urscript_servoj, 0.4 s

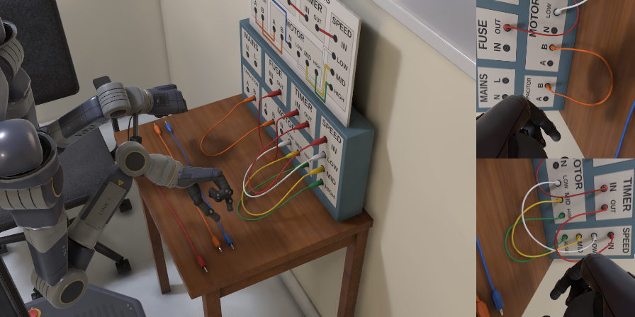R joints -66 3 43 124 -39 -80 -17, 442 -206 104, 25 -62 -74, 96 28 9, 11, tips 15 28 125, 16 65 126, 6 44 74, -10 40 66, -22 39 60. L joints -25 8 -4 118 -41 -84 -12, 461 173 106, 26 62 -74, -95 29 -9, 11, tips 15 -28 124, 15 -66 126, 6 -43 74, -10 -40 66, -21 -39 59. Torso joints 527. Base. Camera 137 -1064 1120, 27 67 -69, 91 -41 -3
servoj([-1.1584, 0.0456, 0.7553, 2.1602, -0.6870, -1.3982, -0.2896]) # right
rq_move(225) # right
set_thumb([0.015, 0.028, 0.125]) # right
set_index([0.016, 0.065, 0.126]) # right
set_middle([0.006, 0.044, 0.074]) # right
set_ring([-0.010, 0.040, 0.066]) # right
set_little([-0.022, 0.039, 0.060]) # right
servoj([-0.4398, 0.1344, -0.0645, 2.0639, -0.7150, -1.4636, -0.2164]) # left
rq_move(225) # left
set_thumb([0.015, -0.028, 0.124]) # left
set_index([0.015, -0.066, 0.126]) # left
set_middle([0.006, -0.043, 0.074]) # left
set_ring([-0.010, -0.040, 0.066]) # left
set_little([-0.021, -0.039, 0.059]) # left
set_torso([0.527])
set_base([0.000, 0.000, 0.0000])

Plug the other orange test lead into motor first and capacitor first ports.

servoj([-1.2000, 0.1107, 0.7049, 1.9957, -0.9298, -1.5578, -0.0728]) # right
set_index([0.015, 0.065, 0.126]) # right
set_little([-0.021, 0.039, 0.060]) # right
servoj([-0.4144, 0.0560, -0.0379, 2.0275, -0.8378, -1.5453, -0.0888]) # left
rq_move(224) # left
set_index([0.015, -0.065, 0.125]) # left
set_little([-0.022, -0.040, 0.059]) # left
set_base([0.000, 0.000, 0.0002])
